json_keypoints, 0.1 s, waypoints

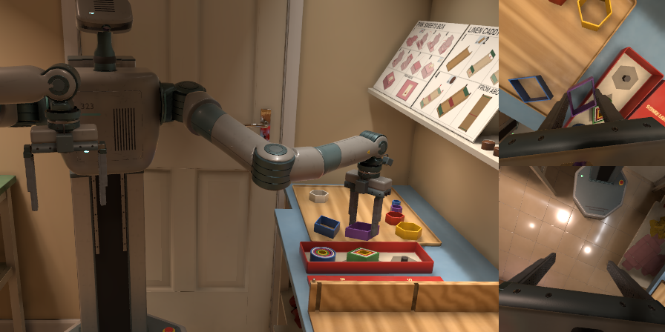R 510 -115 274, 0 0 -100, 0 100 0, 128. L 396 704 72, -1 1 -100, 88 48 0, 62. Base. Camera 1619 -95 694, -90 32 -30, 32 95 4
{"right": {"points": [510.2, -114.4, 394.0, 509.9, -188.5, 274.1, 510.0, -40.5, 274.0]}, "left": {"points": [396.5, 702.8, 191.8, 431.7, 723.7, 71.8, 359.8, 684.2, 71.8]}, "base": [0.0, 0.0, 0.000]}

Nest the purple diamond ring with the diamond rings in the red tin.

{"right": {"points": [509.7, -114.3, 394.2, 509.6, -188.3, 274.2, 509.7, -40.3, 274.3]}, "left": {"points": [452.3, 675.1, 189.5, 486.5, 689.8, 69.5, 418.1, 661.1, 69.4]}, "base": [0.0, 0.2, 0.000]}
